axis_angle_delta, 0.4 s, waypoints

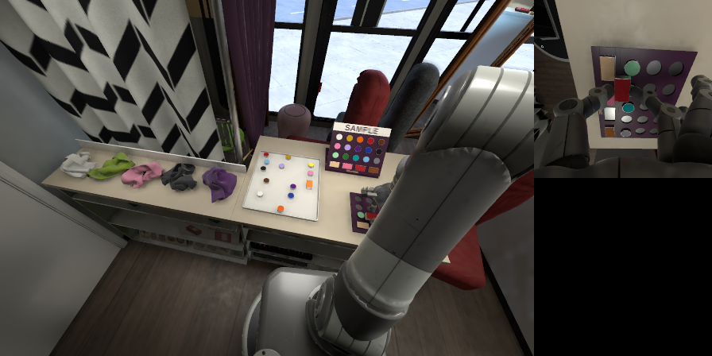R 429 -231 66, 2 0 -100, 99 -10 2, 25, tips 0 -27 175, 30 114 165, 0 21 178, -30 113 166. Base. Camera 16 164 771, 62 6 -78, 10 -99 0

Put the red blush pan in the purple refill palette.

position: -3.3 -7.9 -0.2; rotation: -0.88 0.37 -0.30 0.3; gripper: 1.0; thumb: 0.0 0.2 -0.1; index: 0.0 0.0 -0.1; middle: 0.0 -0.3 -0.1; ring: 0.0 0.0 0.0
